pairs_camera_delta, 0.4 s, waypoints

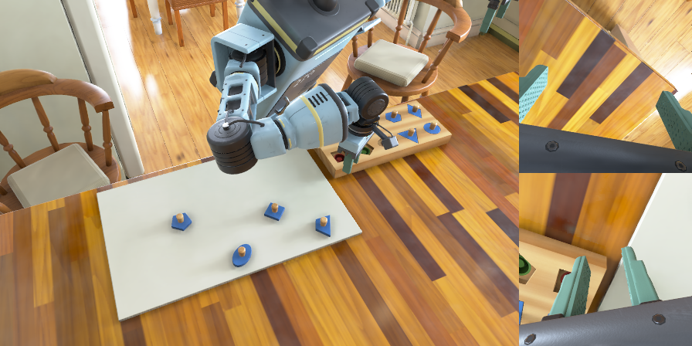R 234 -25 1044, 0 66 75, -57 61 -55, 33. L 705 -461 1234, 0 67 74, 68 -54 49, 110. Base. Camera 853, 0 -67 -74

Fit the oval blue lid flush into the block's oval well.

R: position x=-120 y=+71 z=-64 rotation rx=+0.2 ry=-7.5 rz=-8.0 | L: position x=+0 y=+0 z=+0 rotation rx=+0.1 ry=+0.0 rz=+0.0 | base forward=+0 left=+0 turn_left=+0.0
